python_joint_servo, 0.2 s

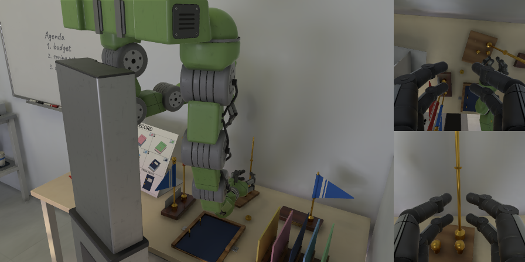R joints -34 -5 21 35 -145 -47 -96, 558 45 120, 94 33 0, 33 -94 0, 20, tips 19 -18 147, 18 18 147, -18 18 147, -18 -18 147. L joints 0 -1 84 30 120 148 -129, 547 195 334, 0 0 -100, 35 -94 0, 34, tips 18 25 147, 18 -25 146, -18 -25 146, -18 25 146. Torso joints 847. Base. Camera -428 -737 815, 62 70 -36, 75 -66 2
right.servo_j([-0.588, -0.082, 0.373, 0.619, -2.529, -0.820, -1.669])
right.gripper.move(0.020)
right.move_thumb(0.019, -0.018, 0.147)
right.move_index(0.018, 0.018, 0.147)
right.move_middle(-0.018, 0.018, 0.147)
right.move_ring(-0.018, -0.018, 0.147)
left.servo_j([-0.006, -0.010, 1.458, 0.522, 2.090, 2.586, -2.256])
left.gripper.move(0.034)
left.move_thumb(0.018, 0.025, 0.147)
left.move_index(0.018, -0.025, 0.146)
left.move_middle(-0.018, -0.025, 0.146)
left.move_ring(-0.018, 0.025, 0.146)
torso.move(0.847)
base.move(0.000, 0.000, 0.000)

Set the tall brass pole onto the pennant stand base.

right.servo_j([-0.566, 0.056, 0.299, 0.534, -2.567, -0.833, -1.628])
left.servo_j([-0.005, -0.009, 1.457, 0.521, 2.090, 2.586, -2.256])
left.gripper.move(0.035)
left.move_index(0.018, -0.025, 0.147)
left.move_middle(-0.018, -0.025, 0.147)
left.move_ring(-0.018, 0.025, 0.147)
